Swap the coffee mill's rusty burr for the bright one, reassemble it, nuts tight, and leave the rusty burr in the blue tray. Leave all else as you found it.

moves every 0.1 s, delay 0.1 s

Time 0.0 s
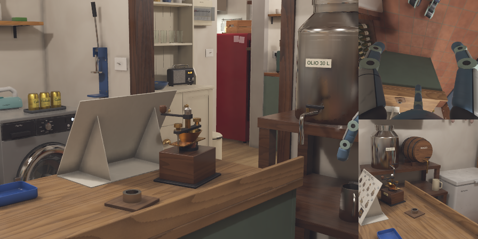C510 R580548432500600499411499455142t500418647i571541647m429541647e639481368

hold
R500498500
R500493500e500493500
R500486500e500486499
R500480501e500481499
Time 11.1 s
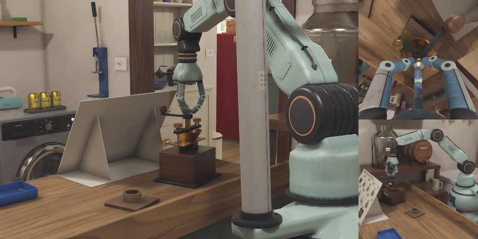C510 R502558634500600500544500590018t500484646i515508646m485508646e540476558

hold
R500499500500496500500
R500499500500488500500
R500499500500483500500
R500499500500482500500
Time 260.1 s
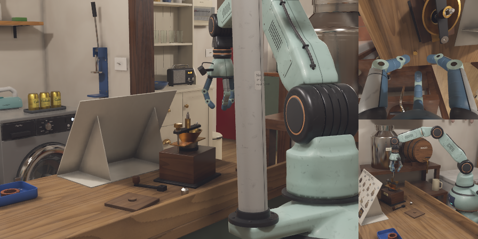C510 R531556641499600500469500595042t500471646i525515646m475514646e552472559

R515532508500444499500
R513535507500444500500
R512536507500444500500
R512536507500444500500
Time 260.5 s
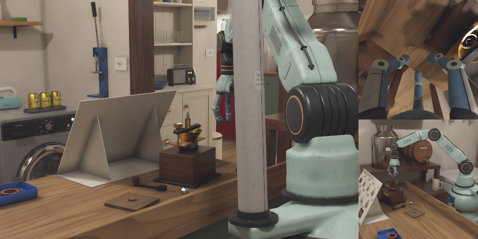C510 R537570644500600499409500540042t500471646i525515646m475514646e554477565

R512536506500444500500
R512536506500444500500
R512534506501448500500
R510531505501454500500
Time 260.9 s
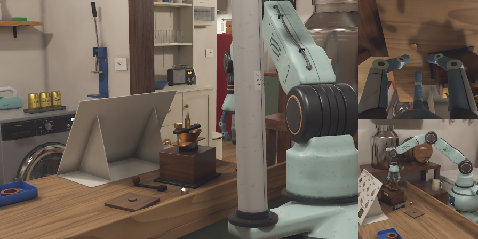C510 R543586647500600499409499458042t500471646i525515646m475514646e555484571

R506526503501470500500
R503520502500487500500
R501511500500496499500
hold
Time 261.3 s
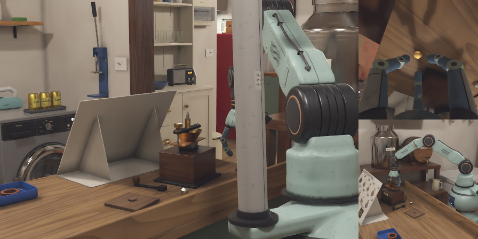C510 R546597649499600499438499422042t500471646i525515646m475514646e556490575

R500500500501500500500
hold
hold
R499506500
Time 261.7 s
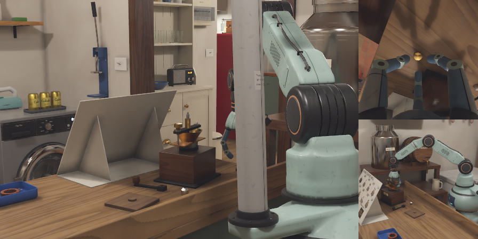C510 R546599649500600500438500421042t500471646i525515646m475514646e556490575

R499514501
R499521501
R499524501
R500520500
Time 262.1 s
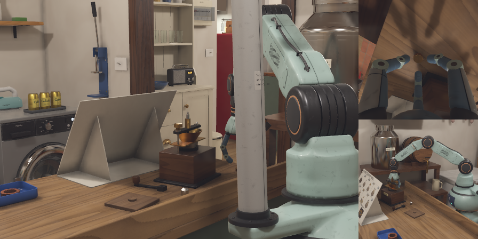C510 R546604649500600500438500421042t500471646i525515646m475514646e556493577

R500514500
R500507500
hold
hold
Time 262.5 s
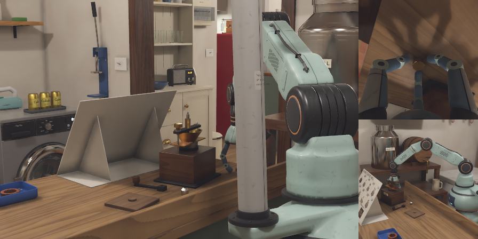C510 R545610649500600500438500421042t500471646i525515646m475514646e555497579

Rt500505500i495497500m505497500
Rt500511500i490494500m510494500
Rt500511500i490494500m510494500
Rt500501499i498499499m502499499
Rt500504498i494496497m506497497
